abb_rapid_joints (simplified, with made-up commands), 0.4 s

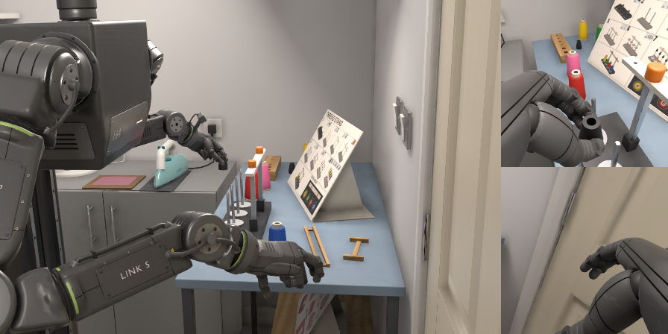R joints -9 41 -25 129 20 -41 38, 409 -112 1034, 21 42 -88, 92 22 32, 68, tips 12 -1 105, 20 80 105, 5 80 105, -8 34 55, -18 33 50. L joints -47 14 66 111 47 -44 54, 166 635 1047, 63 -1 -78, -2 -100 0, 17, tips 13 -23 104, 20 -52 105, 5 -54 105, -9 -35 47, -18 -35 42. Torso joints 914. Base. Camera 465 -953 1449, -13 96 -25, 99 13 -3
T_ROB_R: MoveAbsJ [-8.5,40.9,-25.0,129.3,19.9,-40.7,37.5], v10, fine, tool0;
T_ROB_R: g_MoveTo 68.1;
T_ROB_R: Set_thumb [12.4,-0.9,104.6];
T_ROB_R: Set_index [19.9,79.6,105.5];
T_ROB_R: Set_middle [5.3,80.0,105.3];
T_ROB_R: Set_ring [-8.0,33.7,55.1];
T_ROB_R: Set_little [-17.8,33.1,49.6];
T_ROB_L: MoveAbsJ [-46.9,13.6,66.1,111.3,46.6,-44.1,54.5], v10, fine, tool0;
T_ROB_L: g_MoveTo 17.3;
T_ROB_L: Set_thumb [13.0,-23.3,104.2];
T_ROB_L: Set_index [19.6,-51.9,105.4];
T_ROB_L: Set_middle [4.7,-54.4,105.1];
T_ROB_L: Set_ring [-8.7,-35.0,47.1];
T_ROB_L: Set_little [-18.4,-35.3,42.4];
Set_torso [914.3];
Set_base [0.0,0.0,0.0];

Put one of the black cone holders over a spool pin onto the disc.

T_ROB_R: g_MoveTo 68.3;
T_ROB_R: Set_thumb [12.5,-1.2,104.6];
T_ROB_R: Set_index [19.8,79.8,105.4];
T_ROB_R: Set_middle [5.2,80.7,105.3];
T_ROB_R: Set_ring [-8.2,33.6,54.8];
T_ROB_R: Set_little [-17.2,33.2,49.8];
T_ROB_L: MoveAbsJ [-45.7,13.3,64.9,110.5,45.0,-43.5,54.4], v30, fine, tool0;
T_ROB_L: g_MoveTo 2.8;
T_ROB_L: Set_thumb [13.4,-32.0,101.7];
T_ROB_L: Set_index [19.4,-47.0,103.7];
T_ROB_L: Set_middle [5.4,-49.9,103.1];
T_ROB_L: Set_ring [-8.9,-35.2,47.0];
T_ROB_L: Set_little [-18.1,-35.4,42.2];
Set_base [-0.2,0.1,0.0];
